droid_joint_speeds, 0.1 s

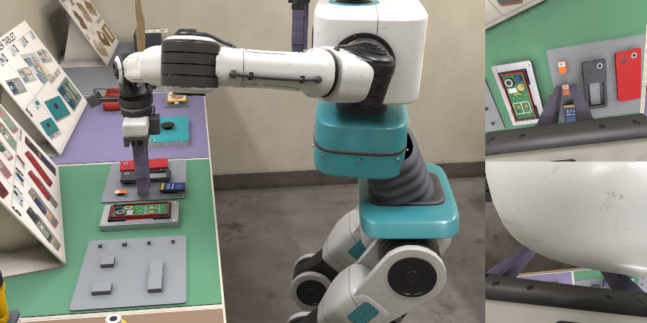R joints 127 32 -69 131 -39 96 -72, 185 -104 1059, 0 0 -100, 0 100 0, 128. L joints 103 35 -112 94 -80 76 70, 489 174 824, 0 0 -100, 25 -97 0, 24. Torso joints 277. Base. Camera 88 1206 1371, 16 -90 -41, -99 -17 -1

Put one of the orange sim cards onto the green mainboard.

[0.00, 0.00, 0.00, 0.00, 0.00, 0.00, 0.00, 0.00, 0.00, 0.00, 0.00, 0.00, 0.00, 0.00, 0.04, 0.81, 0.000, 0.000, 0.000, 0.00]
